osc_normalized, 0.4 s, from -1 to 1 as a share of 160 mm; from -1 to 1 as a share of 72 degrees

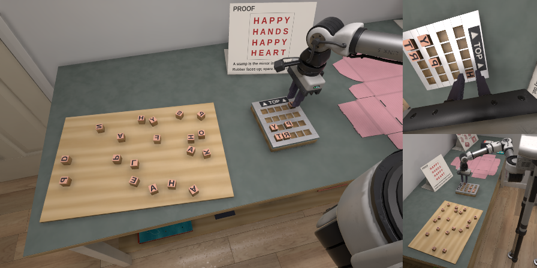R 667 -198 66, 0 1 -100, 100 -1 0, 26. Base. Camera 244 208 612, 55 -13 -83, -24 -97 0

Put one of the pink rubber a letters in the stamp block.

[0.018, 0.608, 0.072, 0.000, 0.000, -0.003, 0.44, 0.000, 0.000, 0.000]
